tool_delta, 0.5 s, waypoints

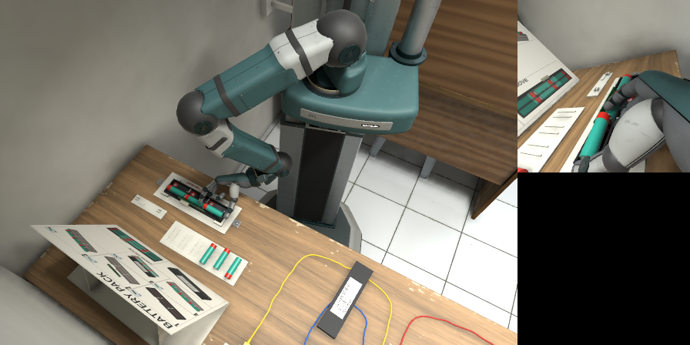R -150 999 539, -48 47 -74, -86 -7 51, 52, tips 15 2 125, 15 94 125, 7 44 74. Base. Camera 1832, -1 83 55, 100 2 0

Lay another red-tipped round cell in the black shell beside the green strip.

R516496490507488507499t500500500i500498500m500500499 B500500500
